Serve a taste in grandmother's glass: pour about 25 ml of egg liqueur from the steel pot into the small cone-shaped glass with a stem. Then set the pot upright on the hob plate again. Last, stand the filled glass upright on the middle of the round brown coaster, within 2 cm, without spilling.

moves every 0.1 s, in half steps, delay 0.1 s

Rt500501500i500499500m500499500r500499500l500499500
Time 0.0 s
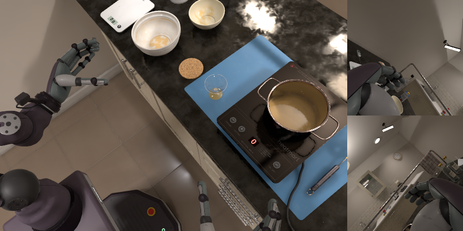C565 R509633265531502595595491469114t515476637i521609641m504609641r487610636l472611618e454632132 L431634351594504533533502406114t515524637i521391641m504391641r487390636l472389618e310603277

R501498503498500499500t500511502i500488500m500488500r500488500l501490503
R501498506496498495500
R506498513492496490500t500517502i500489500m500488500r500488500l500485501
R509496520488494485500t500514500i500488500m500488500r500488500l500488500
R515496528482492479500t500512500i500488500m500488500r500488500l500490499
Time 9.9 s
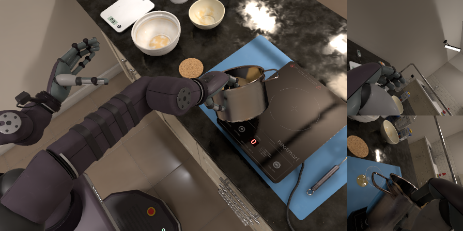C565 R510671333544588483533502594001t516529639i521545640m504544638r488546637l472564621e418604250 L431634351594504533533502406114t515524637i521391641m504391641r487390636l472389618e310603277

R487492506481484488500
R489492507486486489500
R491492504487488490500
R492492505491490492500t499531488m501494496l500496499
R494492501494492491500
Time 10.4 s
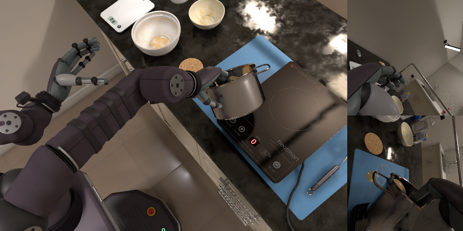C565 R508670334551582476522515596000t516530639i520545640m504545638r488547637l472564621e419605252 L431634351594504533533502406114t515524637i521391641m504391641r487390636l472389618e310603277

hold
hold
Rt499530488m500493495r502489493
hold
R498492499504500498500
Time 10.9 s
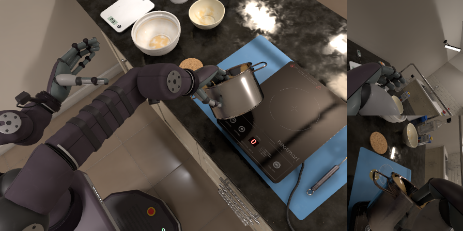C565 R508670334554580474519519596000t516530639i520545640m505545638r488547637l472564621e418605252 L431634351594504533533502406114t515524637i521391641m504391641r487390636l472389618e310603277

hold
hold
hold
Ri500491495r502488493
hold
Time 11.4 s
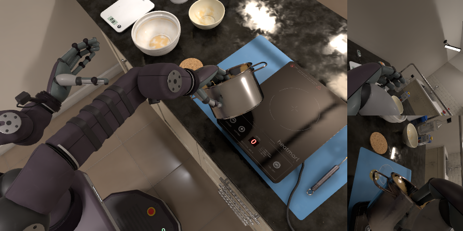C565 R508670334554580474519519596000t516530639i520545640m505545638r488547637l472564621e419605252 L431634351594504533533502406114t515524637i521391641m504391641r487390636l472389618e310603277

hold
hold
Rt498530489i499491497r503488492
hold
hold
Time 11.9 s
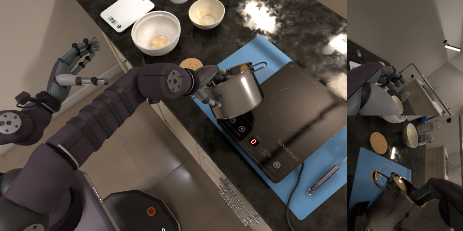C565 R508670334554580474519519596000t516530639i521545640m505545638r488547637l472564621e419605252 L431634351594504533533502406114t515524637i521391641m504391641r487390636l472389618e310603277

hold
hold
hold
hold
hold
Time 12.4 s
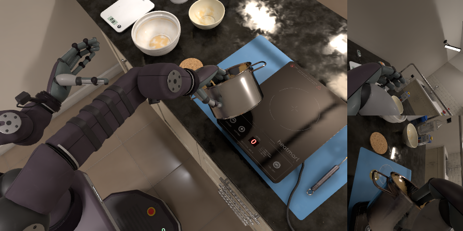C565 R508670334554580474519519596000t516530639i522545640m505545638r488547637l472564621e419605253 L431634351594504533533502406114t515524637i521391641m504391641r487390636l472389618e310603277

hold
Ri498493496m499492494
hold
hold
hold
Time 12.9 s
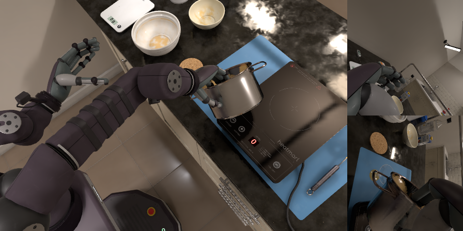C565 R508670334554580474519519596000t516530639i521546640m503545638r488547637l472564621e419605253 L431634351594504533533502406114t515524637i521391641m504391641r487390636l472389618e310603277

hold
hold
hold
hold
hold
